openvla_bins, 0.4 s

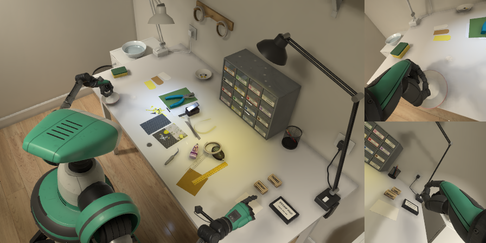R 253 351 1237, 55 26 79, 61 -77 -18, 0, tips 32 78 94, 29 110 122, 5 40 64, -10 37 59, -22 37 54. L -427 -155 1890, 30 76 58, -36 65 -66, 0, tips 18 -39 106, 19 -51 107, 7 -44 67, -10 -41 60, -21 -40 54. Camera 1280, 0 -70 -72

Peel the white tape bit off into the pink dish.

128 128 128 128 128 128 0 128 128 128 128 128 128 128 128 128 128 128 128 128 128 128 128 130 130 133 118 137 0 128 128 128 128 128 128 128 128 128 128 128 128 128 128 128
